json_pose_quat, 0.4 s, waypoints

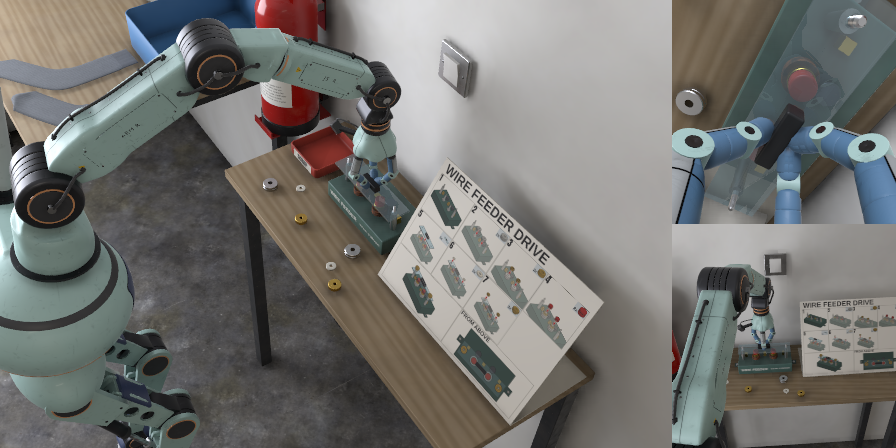R 605 -84 114, 0 -1 -100, 100 8 0, 9, tips 0 -17 146, 7 8 142, -6 8 143. Base. Camera -75 -1178 1361, 32 60 -73, 88 -47 1
{"arm": {"position": [0.605, -0.084, 0.114], "rotation": [0.002, 0.680, 0.734, -0.002], "gripper": 0.009, "thumb": [0.000, -0.017, 0.146], "index": [0.007, 0.008, 0.142], "middle": [-0.006, 0.008, 0.143]}, "base": [0.000, 0.000, 0.000]}

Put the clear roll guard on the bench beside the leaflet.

{"arm": {"position": [0.605, -0.084, 0.132], "gripper": 0.000, "thumb": [0.000, 0.004, 0.136], "index": [-0.001, -0.006, 0.135], "middle": [0.003, -0.007, 0.134]}}
